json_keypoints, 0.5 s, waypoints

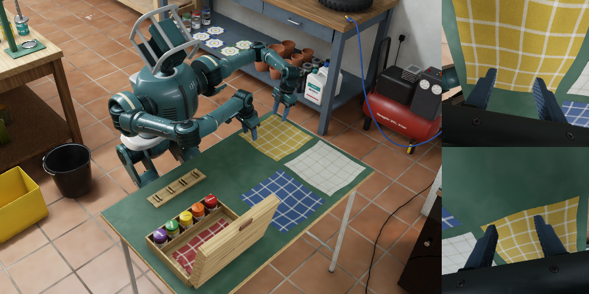R 329 202 121, 2 21 -98, -99 13 0, 52. L 322 398 119, -2 -21 -98, 99 -13 0, 52. Base. Camera 1346 -900 1333, -56 51 -65, 68 74 0
{"right": {"points": [326.1, 176.0, 238.7, 364.8, 196.9, 121.4, 293.4, 206.3, 121.6]}, "left": {"points": [324.4, 423.1, 235.9, 357.4, 392.9, 118.8, 285.7, 402.2, 118.6]}, "base": [0.0, 0.0, 0.000]}

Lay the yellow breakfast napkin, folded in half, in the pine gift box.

{"right": {"points": [326.1, 175.8, 238.7, 364.8, 196.7, 121.4, 293.4, 206.1, 121.7]}, "left": {"points": [324.4, 422.9, 236.0, 357.3, 392.7, 118.9, 285.6, 402.0, 118.7]}, "base": [0.0, 69.0, 0.000]}
